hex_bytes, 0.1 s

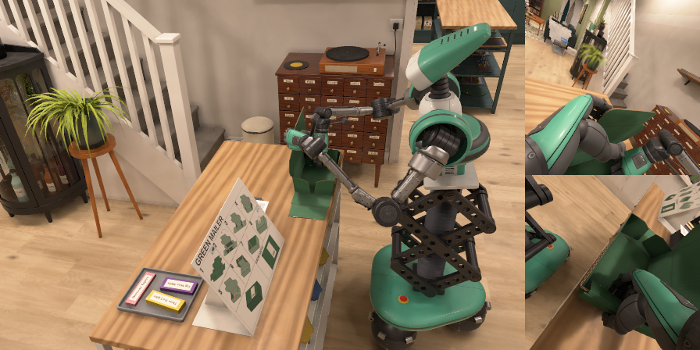R 214 1055 1700, 7 97 23, -26 24 -94, 39, tips 14 23 124, 21 76 125, 4 76 125, -12 74 121, -27 74 109. L 102 816 1538, 32 34 88, 94 3 -35, 52, tips 15 -13 124, 21 -80 126, 5 -80 125, -12 -81 121, -27 -83 109. Base. Camera 1884, -4 55 84, 100 6 0

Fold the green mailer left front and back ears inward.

7FF7F5802800800800C3C7FE80D801800800800800800800800800800800800800800800800800800800775800800800800800800800800800800800800800800800800800800
